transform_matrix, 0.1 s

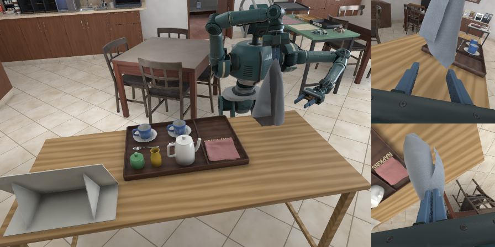R 461 -65 450, 31 3 -95, 31 94 13, 2. L 399 151 179, 42 -89 -18, -91 -42 0, 50. Base. Camera 1495 -584 863, -83 8 -56, 12 99 -4
right matrix: -0.900 0.307 0.310 0.461 0.332 0.943 0.031 -0.065 -0.282 0.131 -0.950 0.450; gripper: 0.002
left matrix: 0.078 -0.906 0.417 0.399 -0.163 -0.424 -0.891 0.151 0.983 0.002 -0.181 0.179; gripper: 0.050
base: 0.000 0.000 0.000

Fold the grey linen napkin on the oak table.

right matrix: -0.857 0.412 0.310 0.463 0.440 0.897 0.026 -0.062 -0.267 0.159 -0.950 0.451; gripper: 0.003
left matrix: 0.074 -0.904 0.420 0.397 -0.146 -0.427 -0.893 0.143 0.986 0.004 -0.164 0.177
